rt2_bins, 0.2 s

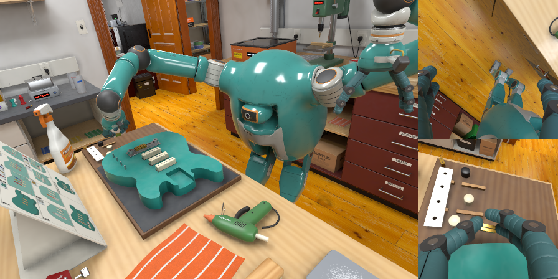R 491 -437 980, -30 -61 -73, -95 15 27, 8, tips 0 -15 146, 12 4 145, -12 16 147. L 287 380 1134, 0 1 -100, 50 -87 0, 126, tips 0 75 145, 12 -74 147, -12 -74 147. Base. Camera 959 438 1397, -67 -57 -48, -60 79 -11

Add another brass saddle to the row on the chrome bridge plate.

0 123 142 128 126 127 75 255 128 128 128 128 128 128 128 128 128 128 128 128 128 128 128 0 128 128 128 128 128 128 128 128 128 128 128 128
